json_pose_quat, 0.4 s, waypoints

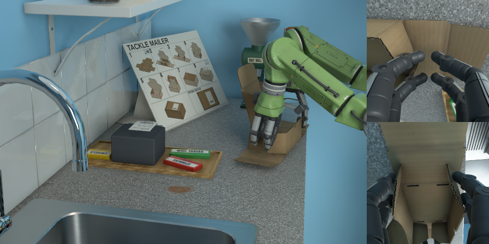R 446 -156 44, 2 29 -96, -100 5 0, 79, tips 19 -52 151, 18 44 152, -18 60 151, -18 -60 150. L 456 83 49, 15 -11 -98, 5 99 -10, 7, tips 19 12 147, 18 -12 147, -18 -7 146, -18 13 147. Base. Camera 121 1423 532, 37 -88 -30, -92 -40 1
{"right": {"position": [0.446, -0.156, 0.044], "rotation": [0.107, -0.680, 0.718, 0.101], "gripper": 0.079, "thumb": [0.019, -0.052, 0.151], "index": [0.018, 0.044, 0.152], "middle": [-0.018, 0.060, 0.151], "ring": [-0.018, -0.060, 0.150]}, "left": {"position": [0.456, 0.083, 0.049], "rotation": [0.078, 0.022, 0.995, -0.052], "gripper": 0.007, "thumb": [0.019, 0.012, 0.147], "index": [0.018, -0.012, 0.147], "middle": [-0.018, -0.007, 0.146], "ring": [-0.018, 0.013, 0.147]}, "base": [0.000, 0.000, 0.000]}

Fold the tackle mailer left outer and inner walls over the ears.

{"right": {"rotation": [0.108, -0.678, 0.719, 0.103], "gripper": 0.060, "thumb": [0.019, -0.048, 0.151], "index": [0.018, 0.037, 0.152], "middle": [-0.018, 0.037, 0.153], "ring": [-0.018, -0.036, 0.152]}, "left": {"position": [0.453, 0.039, 0.039], "rotation": [0.077, 0.023, 0.996, -0.050], "gripper": 0.000, "thumb": [0.019, 0.005, 0.146], "index": [0.018, -0.005, 0.147], "middle": [-0.018, -0.004, 0.147], "ring": [-0.018, 0.005, 0.146]}, "base": [0.000, 0.000, 0.001]}
